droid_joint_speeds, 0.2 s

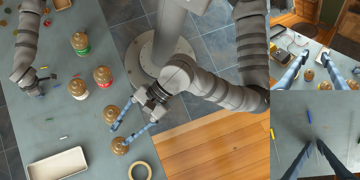R joints 71 33 -80 60 -138 96 -146, 677 -308 16, 8 -6 -100, 58 81 -1, 12. L joints 73 38 -47 115 75 -101 -105, 659 143 413, 84 -23 -50, -26 -97 0, 36. Camera 695 220 1238, -20 -13 -97, -52 85 -1

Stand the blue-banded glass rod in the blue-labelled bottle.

[-0.02, -0.01, 0.01, -0.03, 0.02, -0.05, 0.00, 0.90, 0.00, 0.00, 0.00, -0.01, 0.00, 0.01, -0.01, 0.71]
